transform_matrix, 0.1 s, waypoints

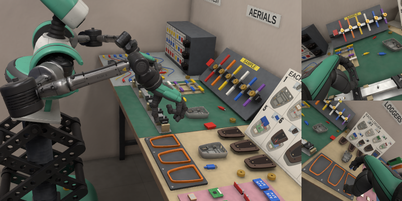R 397 -502 172, 0 0 -100, 100 2 0, 51, tips 16 14 124, 24 79 125, 6 80 125, -10 40 66, -21 39 60. L 507 46 91, 8 -33 -94, -99 -11 -5, 27, tips 15 -25 124, 24 -66 125, 6 -67 125, -10 -43 56, -22 -42 51. Base. Camera 64 -1384 670, 27 86 -42, 96 -28 4
right matrix: -0.022 1.000 -0.002 0.397 1.000 0.022 -0.003 -0.502 -0.003 -0.002 -1.000 0.172; gripper: 0.051; thumb: 0.016 0.014 0.124; index: 0.024 0.079 0.125; middle: 0.006 0.080 0.125; ring: -0.010 0.040 0.066; little: -0.021 0.039 0.060
left matrix: 0.084 -0.993 0.081 0.507 -0.937 -0.107 -0.331 0.046 0.338 -0.048 -0.940 0.091; gripper: 0.027; thumb: 0.015 -0.025 0.124; index: 0.024 -0.066 0.125; middle: 0.006 -0.067 0.125; ring: -0.010 -0.043 0.056; little: -0.022 -0.042 0.051
base: 0.000 0.000 0.000

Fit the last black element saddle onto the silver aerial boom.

right matrix: -0.020 1.000 -0.009 0.397 1.000 0.020 -0.016 -0.502 -0.015 -0.009 -1.000 0.173; index: 0.023 0.079 0.125; little: -0.022 0.039 0.059
left matrix: 0.027 -0.998 0.064 0.471 -0.941 -0.047 -0.334 -0.007 0.336 -0.051 -0.940 0.089; gripper: 0.012; thumb: 0.017 -0.045 0.118; index: 0.022 -0.056 0.122; middle: 0.006 -0.058 0.122
